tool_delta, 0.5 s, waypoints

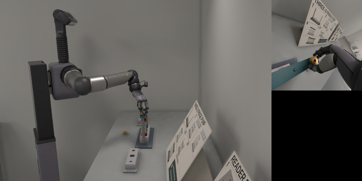R 19 414 1376, 0 100 0, 41 0 -91, 27, tips 12 20 105, 20 60 105, 5 59 105, -8 34 49. Base. Camera 604, -1 21 98, 100 4 0

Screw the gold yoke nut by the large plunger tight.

R498500500500500372502t500499500i500500500m500500500r500500505 B500500500
